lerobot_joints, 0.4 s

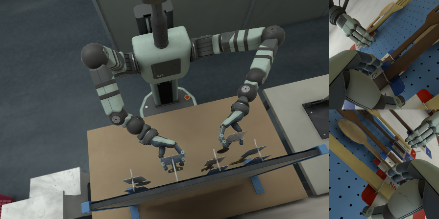R joints 156 9 4 110 -42 22 -120, 606 -76 314, 99 4 -13, -4 100 0, 45, tips 13 9 104, 18 70 105, 3 63 104, -11 65 101. L joints 139 60 52 116 4 5 -151, 583 151 314, 99 -7 -14, 7 100 -1, 45, tips 13 -11 104, 18 -71 105, 4 -64 104, -10 -67 102. Torso joints 620. Base. Camera 722 -81 1044, -42 3 -91, 22 97 -7
{"right_j1.pos": 156.3, "right_j2.pos": 8.7, "right_j3.pos": 3.6, "right_j4.pos": 109.8, "right_j5.pos": -41.5, "right_j6.pos": 22.0, "right_j7.pos": -120.4, "right_grip.pos": 56, "right_thumb_x.pos": 13.1, "right_thumb_y.pos": 9.1, "right_thumb_z.pos": 104.2, "right_index_x.pos": 17.9, "right_index_y.pos": 70.0, "right_index_z.pos": 105.2, "right_middle_x.pos": 3.3, "right_middle_y.pos": 63.1, "right_middle_z.pos": 104.5, "right_ring_x.pos": -10.8, "right_ring_y.pos": 65.5, "right_ring_z.pos": 101.4, "left_j1.pos": 138.8, "left_j2.pos": 59.7, "left_j3.pos": 51.8, "left_j4.pos": 116.1, "left_j5.pos": 4.1, "left_j6.pos": 5.2, "left_j7.pos": -151.3, "left_grip.pos": 55, "left_thumb_x.pos": 12.8, "left_thumb_y.pos": -10.5, "left_thumb_z.pos": 104.1, "left_index_x.pos": 17.7, "left_index_y.pos": -71.0, "left_index_z.pos": 105.2, "left_middle_x.pos": 3.5, "left_middle_y.pos": -64.5, "left_middle_z.pos": 104.3, "left_ring_x.pos": -10.4, "left_ring_y.pos": -67.3, "left_ring_z.pos": 101.8, "t1.pos": 620.4, "forward.pos": 0.0, "left.pos": 0.0, "turn_left.pos": 0.0}

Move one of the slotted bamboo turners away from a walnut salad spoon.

{"right_j1.pos": 160.9, "right_j2.pos": 13.3, "right_j3.pos": 0.3, "right_j4.pos": 115.6, "right_j5.pos": -43.7, "right_j6.pos": 19.4, "right_j7.pos": -125.2, "right_grip.pos": 37, "right_thumb_x.pos": 13.1, "right_thumb_y.pos": 23.6, "right_thumb_z.pos": 103.2, "right_index_x.pos": 17.8, "right_index_y.pos": 59.6, "right_index_z.pos": 104.4, "right_middle_x.pos": 3.3, "right_middle_y.pos": 60.6, "right_middle_z.pos": 104.1, "right_ring_x.pos": -10.7, "right_ring_y.pos": 62.7, "right_ring_z.pos": 101.2, "left_j1.pos": 134.6, "left_j2.pos": 42.5, "left_j3.pos": 57.6, "left_j4.pos": 116.0, "left_j5.pos": 4.9, "left_j6.pos": 19.9, "left_j7.pos": -141.8, "left_grip.pos": 36, "left_thumb_x.pos": 13.0, "left_thumb_y.pos": -25.9, "left_thumb_z.pos": 102.8, "left_index_x.pos": 17.7, "left_index_y.pos": -60.3, "left_index_z.pos": 105.1, "left_middle_x.pos": 3.6, "left_middle_y.pos": -61.8, "left_middle_z.pos": 104.5, "left_ring_x.pos": -10.2, "left_ring_y.pos": -64.2, "left_ring_z.pos": 101.6, "t1.pos": 620.4, "forward.pos": -0.1, "left.pos": 0.0, "turn_left.pos": 0.0}
